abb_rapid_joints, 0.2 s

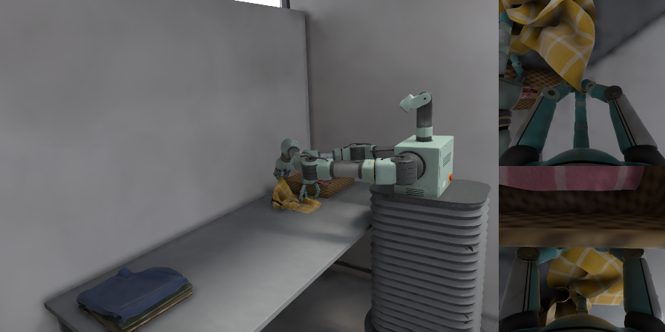R joints 82 6 -82 40 -135 107 29, 657 -96 795, 0 0 -100, -87 50 0, 89, tips 0 -30 146, 25 15 146, -86 49 137. L joints 88 16 -75 61 -131 77 94, 749 55 950, 54 -28 -80, 36 93 -9, 0, tips 0 7 148, 5 -7 148, -5 -6 148. Torso joints 268. Base. Camera -371 1634 1492, 63 -74 -24, -78 -63 -8
T_ROB_R: MoveAbsJ [82.0,5.8,-81.7,39.8,-135.4,107.3,29.0], vmax, fine, tool0;
T_ROB_R: g_MoveTo 89.3;
T_ROB_R: Set_thumb [0.0,-29.7,146.2];
T_ROB_R: Set_index [25.4,14.9,145.8];
T_ROB_R: Set_middle [-85.6,49.3,137.1];
T_ROB_L: MoveAbsJ [88.3,16.0,-75.4,60.8,-131.1,77.3,93.8], vmax, fine, tool0;
T_ROB_L: g_MoveTo 0.0;
T_ROB_L: Set_thumb [0.0,6.8,147.7];
T_ROB_L: Set_index [5.0,-7.3,147.6];
T_ROB_L: Set_middle [-5.4,-5.9,147.7];
Set_torso [268.3];
Set_base [0.0,0.0,0.0];

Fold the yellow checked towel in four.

T_ROB_R: MoveAbsJ [81.7,5.8,-81.6,39.5,-135.3,107.0,28.9], vmax, fine, tool0;
T_ROB_R: g_MoveTo 86.1;
T_ROB_R: Set_thumb [0.0,-23.9,146.8];
T_ROB_R: Set_index [20.7,11.9,146.7];
T_ROB_R: Set_middle [-85.5,49.3,137.1];
T_ROB_L: MoveAbsJ [88.3,15.9,-75.3,60.7,-131.0,77.3,93.7], vmax, fine, tool0;
T_ROB_L: g_MoveTo 54.4;
T_ROB_L: Set_thumb [0.0,-29.1,119.3];
T_ROB_L: Set_index [-33.4,19.0,104.3];
T_ROB_L: Set_middle [32.8,19.3,104.4];
Set_base [0.0,-0.1,0.0];
